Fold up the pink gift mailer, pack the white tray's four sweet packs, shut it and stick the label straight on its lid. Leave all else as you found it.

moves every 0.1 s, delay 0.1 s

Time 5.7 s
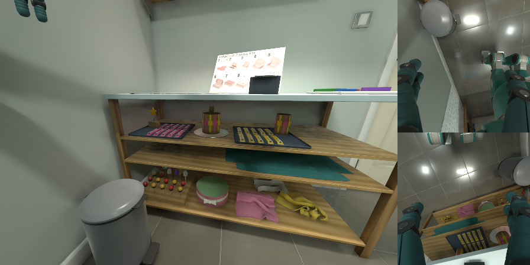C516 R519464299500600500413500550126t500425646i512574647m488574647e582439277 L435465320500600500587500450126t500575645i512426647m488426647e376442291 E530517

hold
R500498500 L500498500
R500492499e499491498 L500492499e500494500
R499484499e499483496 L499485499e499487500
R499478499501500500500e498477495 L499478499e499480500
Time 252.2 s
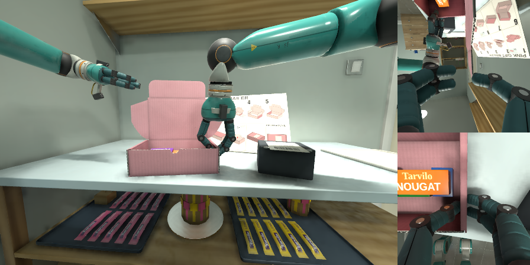C506 R511524347497597524599500513004t500489644i512511645m488510645e584458312 L450473370597521507493497600022t500520629i512481631m488481631e400461291 E492506

L524502509495498495500
L525504505
L525505503t500497500i500503500m500503500e504498502
L515503502t500496499i500503499m500503499e503495500
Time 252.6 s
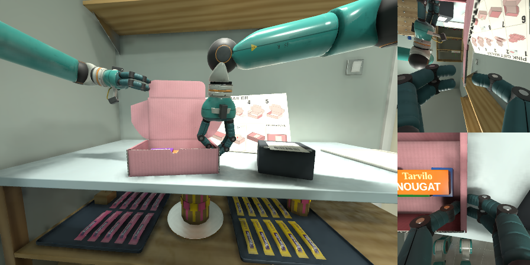C506 R511524347497597524599500513004t500489644i512511645m488510645e584458312 L460474372598517508491502600021t500520629i512482631m488481631e403462293 E492506

L505501501t500498500i500502500m500502500e501498500
L500500500t500496498i500504498m500504498
Lt500499500i500503500m500503500
Lt500498499i500502499m500502499
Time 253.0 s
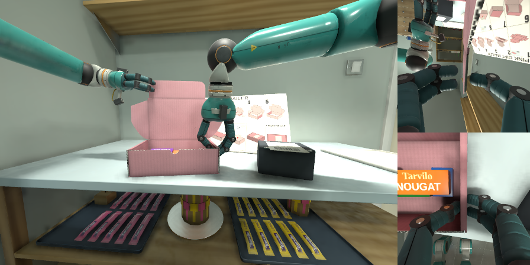C506 R511524347497597524599500513004t500489644i512511645m488510645e584458312 L462475372598517508491502600013t500516628i512485629m488485630e403462293 E492506

Lt500493496i500506497m500506497
Lt500499500i500501500m500501500
Lt500495498i500505499m500505499
Lt500501502i500499502m500499502
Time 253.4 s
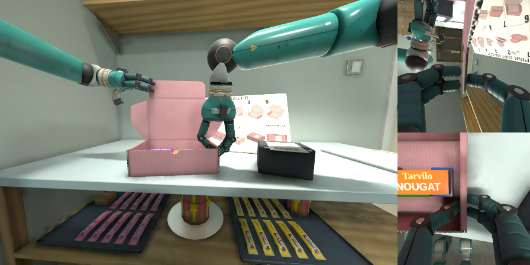C506 R511524347497597524599500513004t500489644i512511645m488510645e584458312 L462475372598517508491502600006t500512629i512489630m488489630e403462293 E492506

Lt500499503i500501502m500501502
Lt500499501i500500501m500501501
Lt500494497i500505498m500505498
Lt500497500i500503500m500503500
Lt500497501i500504501m500504501
Lt500500501i500500501m500501500
Lt500493495i500505496m500506496
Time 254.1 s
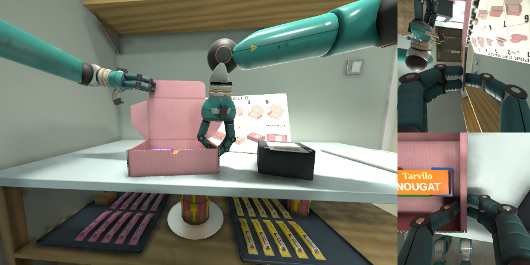C506 R511524347497597524599500513004t500489644i512511645m488510645e584458312 L462474372598517508491502600000t500509629i512492630m488492631e403462293 E492506

L501500500t500487490i500510493m500511492
Lt500485489i500512492m500512492
Lt500485490i500512493m500513492
hold
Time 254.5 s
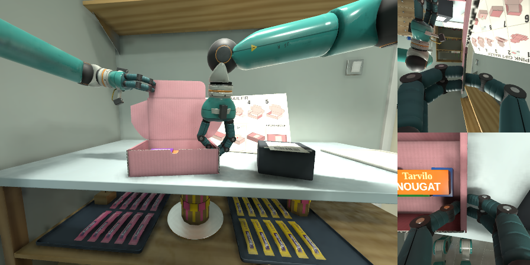C506 R511524347497597524599500513004t500489644i512511645m488510645e584458312 L462475372598517508491502600000t500507628i512492629m488492630e403462293 E492506

Li500513493
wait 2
L501500497511500501500
L501501494522500502500
L501502493526500503500
L500502494526500503500
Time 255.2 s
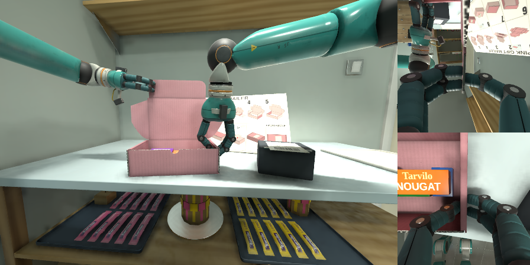C506 R511524347497597524599500513004t500489644i512511645m488510645e584458312 L462475371598517512492481598000t500507628i512492630m488493630e396461289 E492506

L500503494526500502500
L500504493526500502500
L501505493527500503500t500485487i500515490m500512492e484504488
Re499497500 L501506495527500503500e487504489
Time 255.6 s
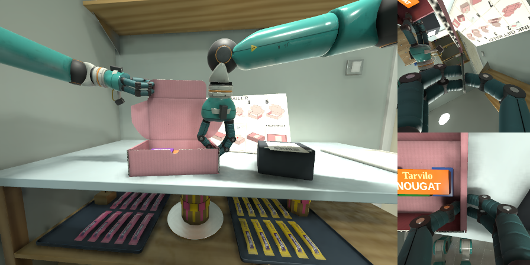C506 R511524347497597524599500513004t500489644i512511645m488510645e584458312 L462475368597515518493446584000t500508629i512491630m488493630e389463284 E492506

L500507495527500502500
L500508495527500502500
L500508495527500503500
L500508496527500503500
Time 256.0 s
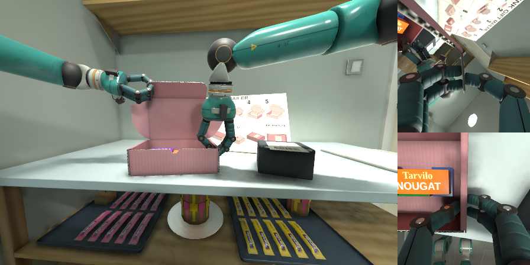C506 R511524347497597524599500513004t500489644i512511645m488510645e583457312 L462477365597510523495418557000t500508629i512491630m488493630e384467280 E492506

L500509497527500502500
L500510498527500502500
L500510499527500503500
L500510499526500503500e498516498
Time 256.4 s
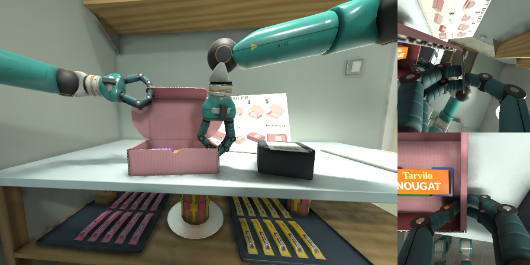C506 R511524347497597524599500513004t500489644i512511645m488510645e583457312 L463480363597504525498402521000t500508629i512491630m488493630e382474278 E492506

L500510500526500502500e500517499
L500511501527500502500e502519501
L499511502527500502500
L499512503526500502500
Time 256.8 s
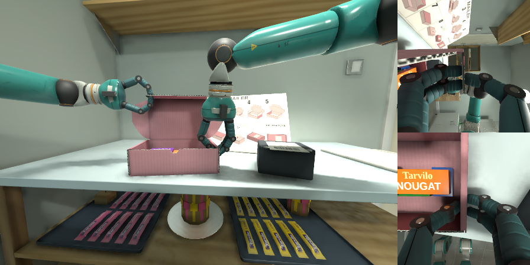C506 R511524347497597524599500513004t500489644i512511645m488510645e583457312 L463484363597498526501401487000t500508629i512492630m488493630e382480278 E492506

L499514506526500503500
L499516508525500503500
L499513506516499501500
R501501501
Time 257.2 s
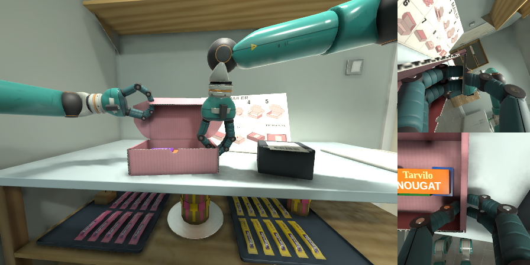C506 R510524347496597524599500513004t500489644i512511645m488509645e583457312 L463488365597491523504414449000t500508629i512493630m488493630e386489280 E492506

Li500512491m500511493
L497506503500500501500
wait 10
Lt500484487m500510494
hold
hold
L497506502498500500500
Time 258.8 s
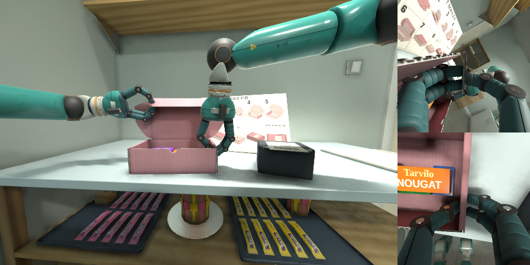C506 R510524347496597524599500513004t500489644i512511645m488509645e583457312 L463488365597490524504415447000t500508629i512494630m488493630e386489280 E492506

L498503501489500500500
L498499499479500499500
L498497498473500498500
L498496497472500497500e493479497
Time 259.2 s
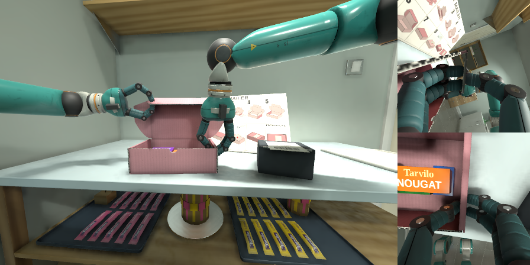C506 R510523347496597524599500513004t500489644i512511645m488509645e583457312 L463486364597495525503405469000t500508629i512494630m488493630e384485279 E492506

L498496497471500497500e494479497
L498495498472500497500t500487490i500509493m500508496
L498497499476499498500t500495497i500503498m500503499
L499498499480499498500t500501500i500499500m500499500
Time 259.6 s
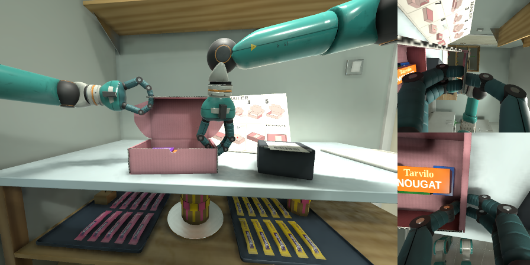C506 R510524347496597524599500513004t500489644i512511645m488509645e583457312 L463484363597500525500400502000t500508629i512494630m488493630e382479278 E492506

L499498500484500498500t500502500i500498500m500498500
L499497500486500499500t500500499i500499500m500500499
L500496501488500499500t500501499i500498500m500500499
L500497500489500499500t500506500i500493500m500495500
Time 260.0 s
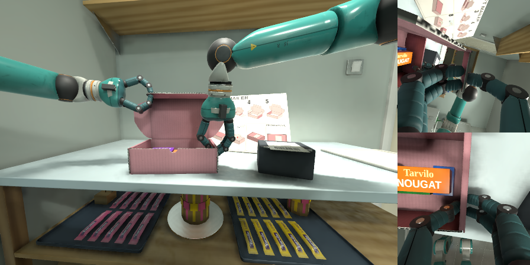C506 R510524347497597524599500513004t500489644i512511645m488509645e583457312 L463482363597505525498404526002t500511629i512493630m488491630e382473278 E492506

L500498500493500499500t500508500i500492500m500493500
Lt500508500
hold
Lt500500499
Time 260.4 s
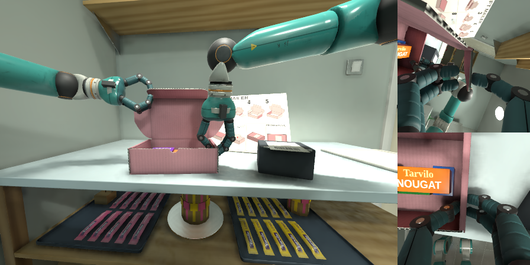C506 R511524347497597524599500513004t500489644i512511645m488509645e583457312 L462482363597505525497405532017t500519629i512485630m488485630e382472278 E492506

Lt500498500
L498500500t500499500i500498500m500498500
L487499497
Rt500515493i500490496m500491496 L476499494500500501500t500501500i500497500
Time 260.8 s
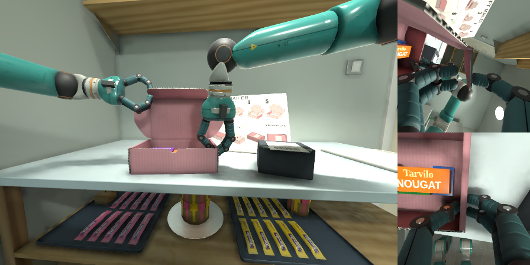C506 R511524347497597524599500513004t500489644i512511645m488509645e583457312 L460482363597505525497405532018t500519629i512484630m488483630e381472277 E492506

Rt500505498i500496499m500497499 L477499494503502503500
Rt500499500i500501500m500501500 L485499497507505505500
Rt500498500i500502500m500502500 L489499500512509508500m500499500e509494510
Rt500500499i500500499m500500499 L490500501516511511500e513492514
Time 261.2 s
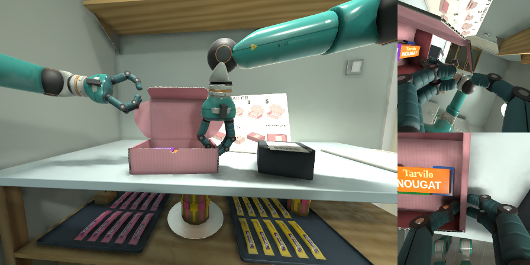C506 R511524347497597524599500513008t500487644i512512645m488510645e584457312 L452482361598510519506403523020t500520629i512482630m488482630e381471277 E492506

Rt500499500i500501500m500501500 L490499502518512512500
R500499500 L490500502518513513500
R500494499 L491500503518513513500
R500489498t500497501i500500501m500503501 L491499504518513513500
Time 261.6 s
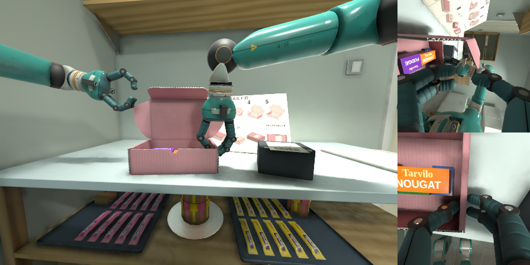C506 R511523347497597524599500513010t500485644i512513645m488511645e584457312 L448482362597525506525404493021t500520629i512482630m488482630e388468283 E492506

R500487497t500506498i500497499m500497499 L492499504518513513500
R500486497t500514494i500491497m500491497 L494500503518513513500
R500485498t500521490i500486494m500484494 L495500503518513513500
R500485499m500486494 L495499503519513513500m500499500
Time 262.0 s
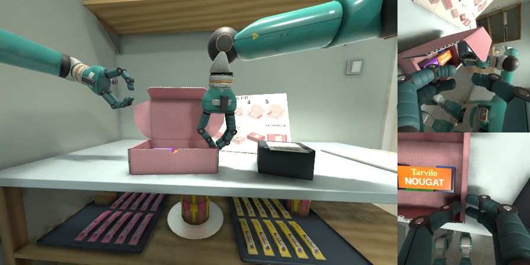C506 R511517346497597524599500514000t500496640i512506643m488505643e584454311 L445482363590543497538416461021t500520629i512482630m488482630e399464291 E492506

R501486500500499500500t500510496i500491497m500490496 L495499503519512513500
R503485501500496500500t500507497i500494498m500493497 L495500502518512512500
R506485503501487502500t500490505i500507504m500506503 L495500502518513513500
R508486506503479503500t500490506i500506504m500507504 L495500503518513513500
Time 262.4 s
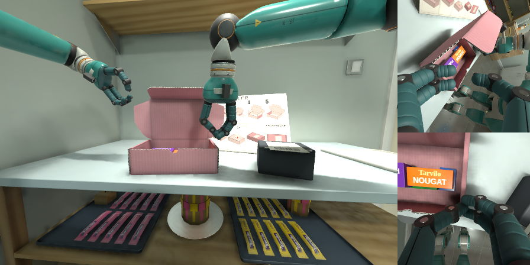C506 R512511346493597524598501522000t500497641i512505643m488504644e587452309 L442482364580560495542439433022t500520629i512482630m488481630e406459294 E492506

R511486508503475504500t500491505m500507503 L496499503518512513500
R511484509503474504500t500494503i500504502m500505502 L495499503518512513500t500501500i500499500
R511484510503474504500m500503500 L493500503519513513500
R511484510503474503500t500497500i500503500m500503500 L493500504519513513500
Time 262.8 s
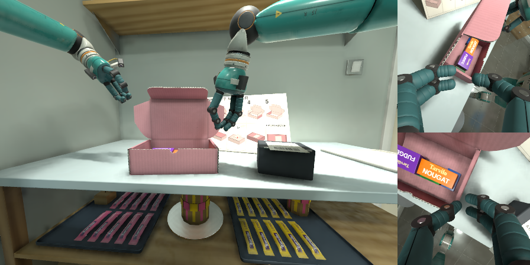C506 R516504350479595524582504557007t500487646i512511647m488511647e596453305 L440482366567574500536468412022t500520629i512481630m488481630e405454292 E492506

R511484510503474504500 L494501505518512513500
R511484510503474504500t500497500i500503500m500503500e512500492 L496500505518512513500i500499500m500499500
R511484510503474503500t500498500 L499501505518513512500e489489489
R511483510503474503500t500497500i500503500m500503500 L501501506518512512500
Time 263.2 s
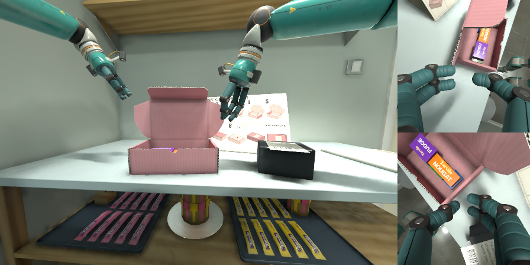C506 R521497354466592517555505584013t500484646i512514647m488514647e601453302 L438483368553584511522499402023t500521629i512480630m488480630e401449289 E492506

R512483511503474504500 L506503509514509509500
R512483513503473504500t500498500i500503500m500503500 L510505512509506506500
R510483517503473504500 L508504510504503503500
R508483520503475503500t500498500i500503500m500503500
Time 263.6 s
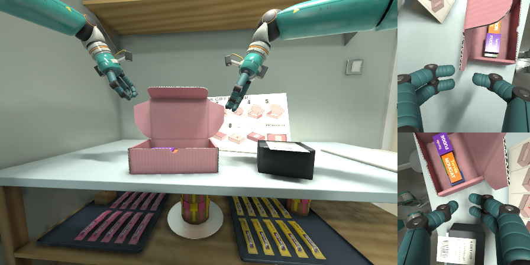C506 R525489359456590506519503598018t500482646i512517647m488517647e600455303 L440484372546587519511515402024t500521629i512480630m488480630e402448289 E492506

R504485522503480502500t500498500
R500486525502486502500t500497500i500503500m500503500
R496488531501493501500i500502500m500502500
R494489537
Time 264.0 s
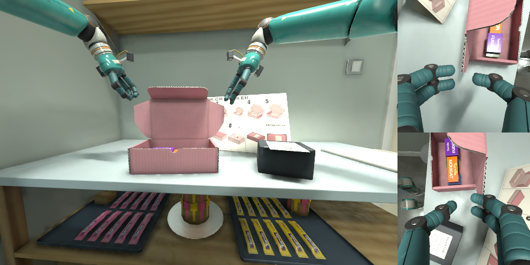C506 R526483370452588498497500600023t500480646i512520647m488520647e588455310 L440484372546587519511515402024t500521629i512480630m488480630e402448289 E492506

R495492529
R497497514
R500499503
hold
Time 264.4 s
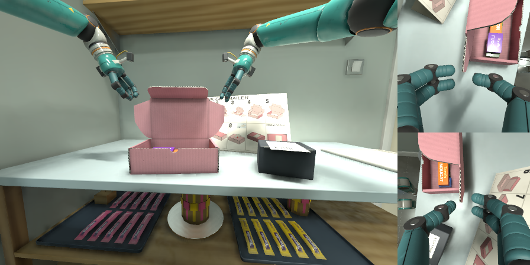C506 R525481378453588498497500600024t500479646i512520647m488520647e578453313 L440484372546587519511515402024t500521629i512480630m488480630e402448289 E492506

hold
hold
R496508499500501500500 L504508501501500500500
R492515497501503500500t500501500i500499500m500499500 L508515502t500499500
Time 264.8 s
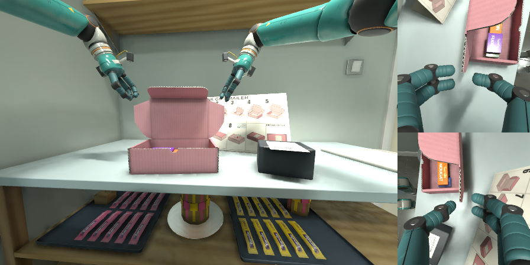C506 R524482378453588499497500600024t500479646i512520647m488520647e579454313 L441485372546587519511516402024t500521629i512480630m488480630e402449289 E492506

R490518497501504500500 L510518502501500500500i500501500m500501500
R490517497501503500500e509506498 L510517503
R490518497501503500500e509505497 L510518503501500500500
R490516497501503500500 L510517502501500500500
